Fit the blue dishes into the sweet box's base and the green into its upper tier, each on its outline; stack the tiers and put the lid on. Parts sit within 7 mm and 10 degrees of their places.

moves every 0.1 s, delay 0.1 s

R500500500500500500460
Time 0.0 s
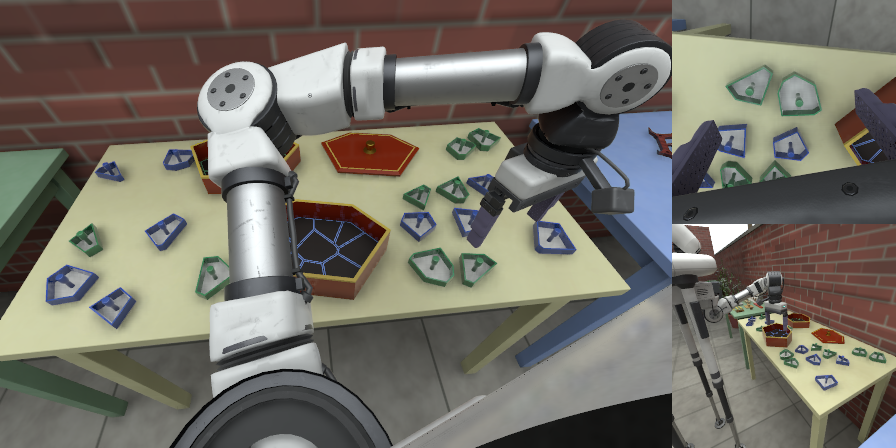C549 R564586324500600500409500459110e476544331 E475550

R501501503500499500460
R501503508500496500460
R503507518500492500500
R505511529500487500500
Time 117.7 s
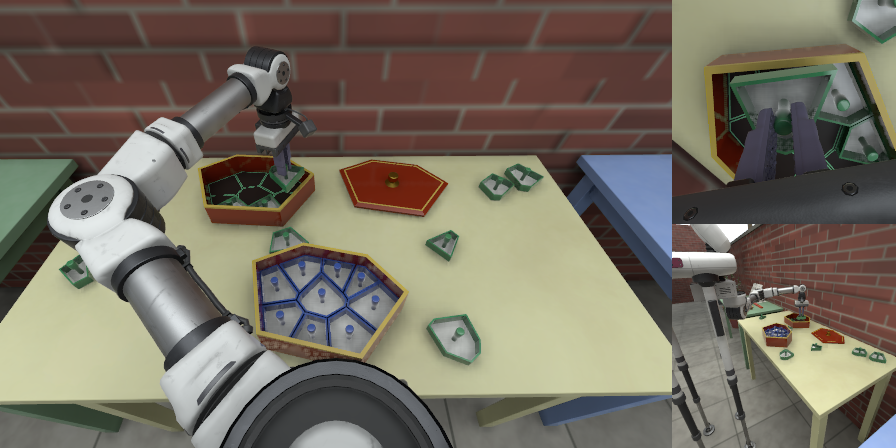C549 R469615392500600500461500408014e434566310 E500550

hold
hold
hold
R500500500
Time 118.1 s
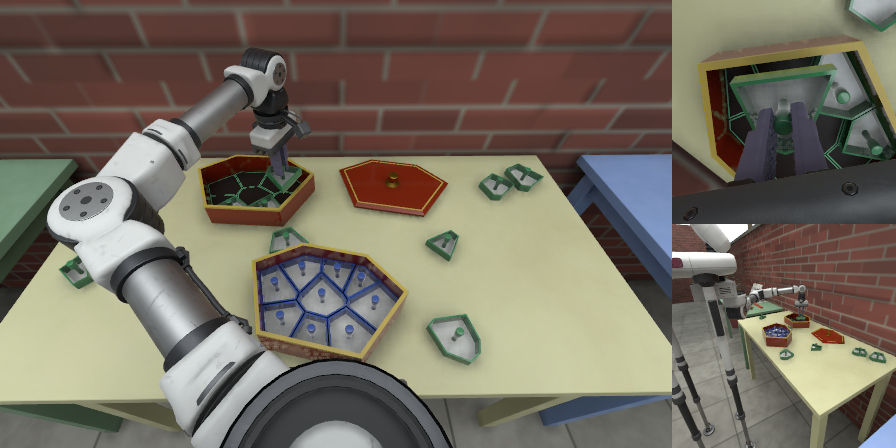C549 R467615393500600500459500409014e433566310 E500550

R500501500
R500506500
R500511501
R500515500
R501517500
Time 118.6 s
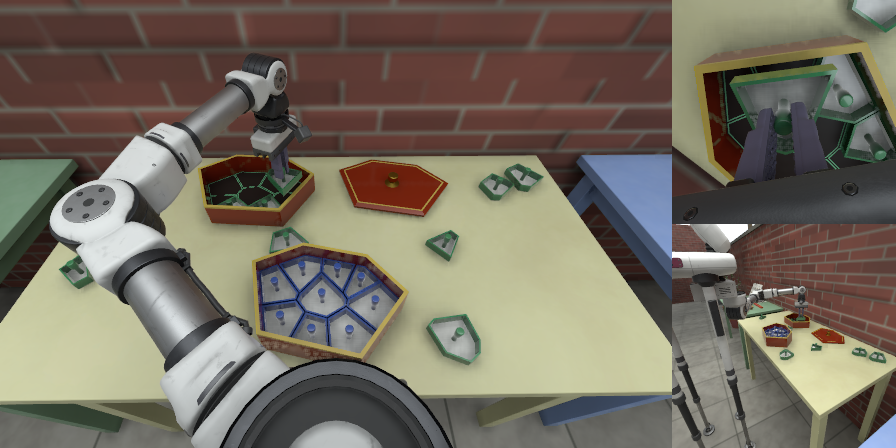C549 R467619393500600500459500409014e433568310 E500550

R501518499
R501518499
R501517499
R501516500
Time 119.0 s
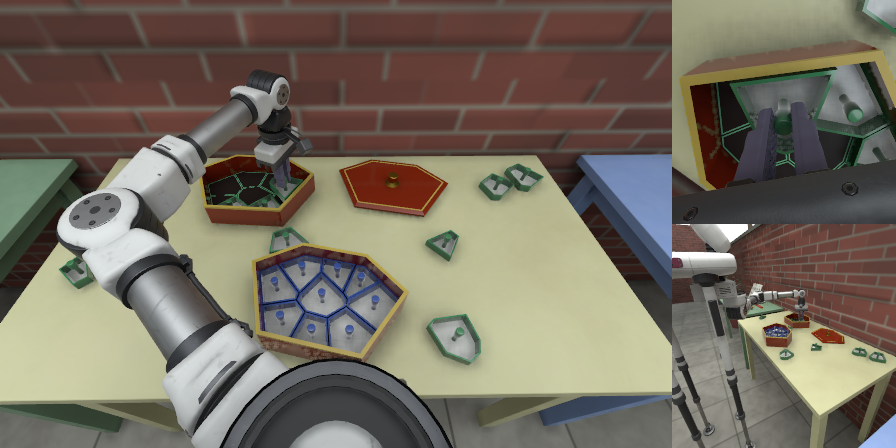C549 R468626392500600500459500409014e433571310 E500550

R500515499
R499514498
R499512498
R500508499
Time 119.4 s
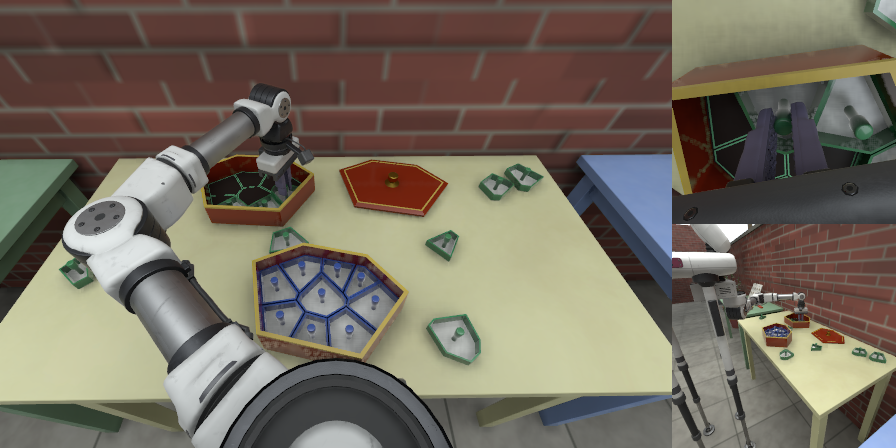C549 R468632392500600500459500409014e432574309 E500550

R500504499
hold
R500500500
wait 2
R500500500500500500514
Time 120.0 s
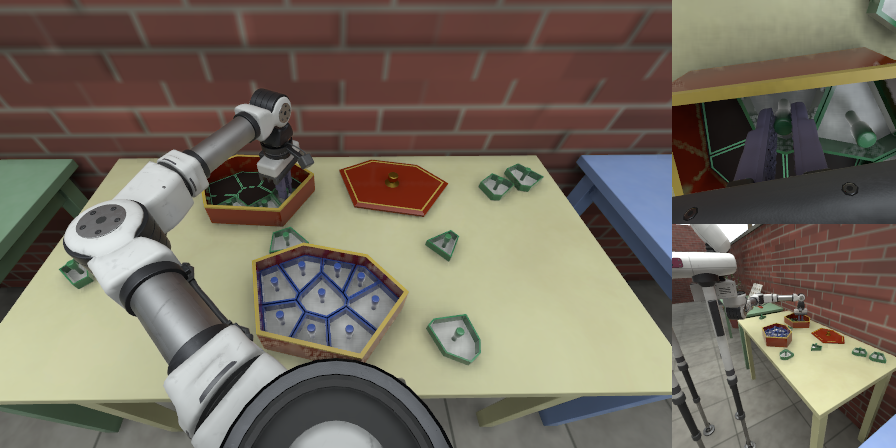C549 R468633392500600500459500409014e432575309 E500550

R500501500
R500500500
R500498500
R500488500
R501477500
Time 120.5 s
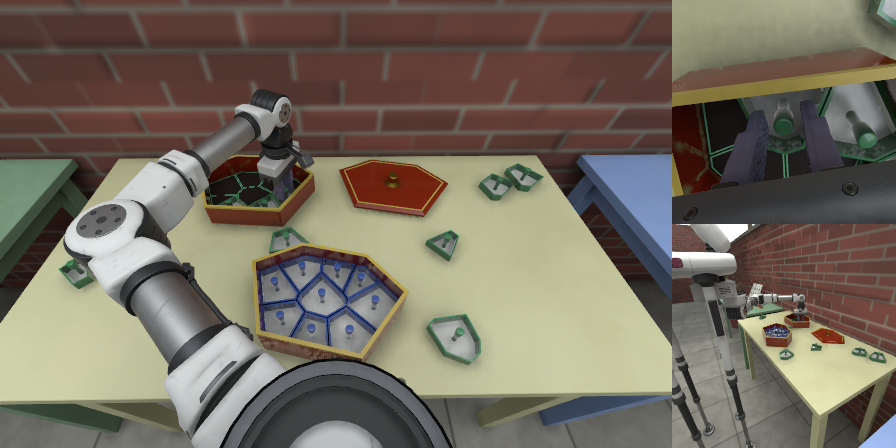C549 R468633392500600500459500409028e432574309 E500550

R506470498500499500500
R515472494500496500500
R530482489500492500500e503494503
R543493484500489500500e504500504
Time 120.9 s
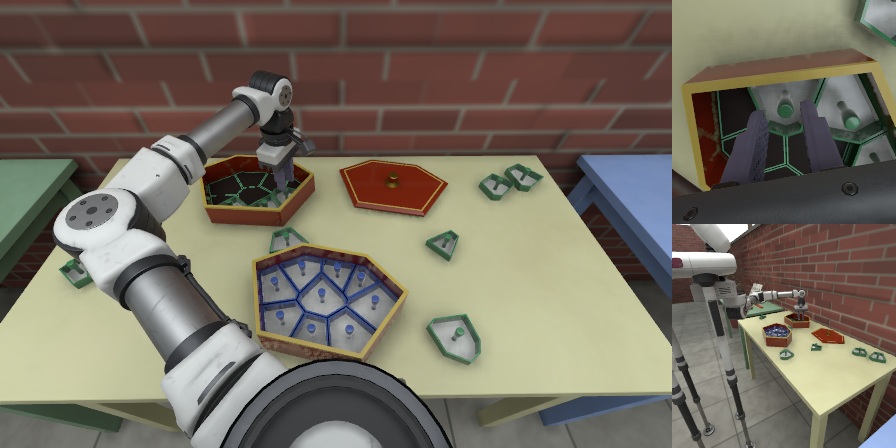C549 R471622390500600500462500407028e433569310 E500550

R552500481499487500500
R555500480500485500500
R557499479500485500500
R557500479500485500500
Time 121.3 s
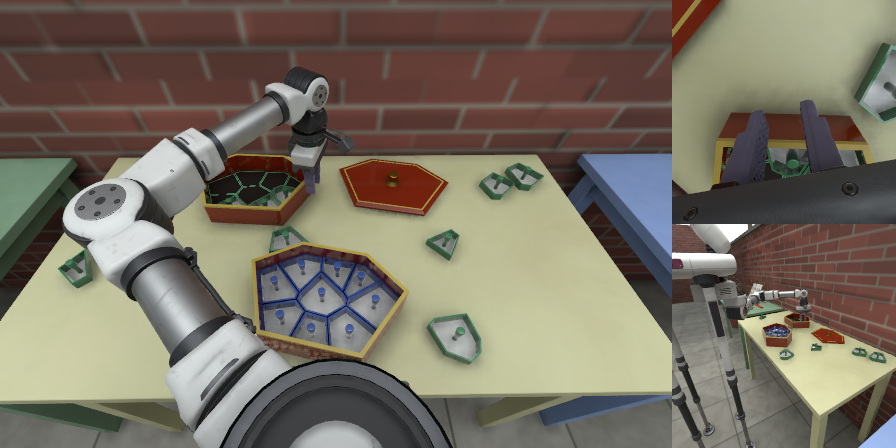C549 R492620383500600500480500402028e437568314 E500550

R557500479499485500500
R557501479499484499500
R557500479500484499500
R557500479500484500500e526500520
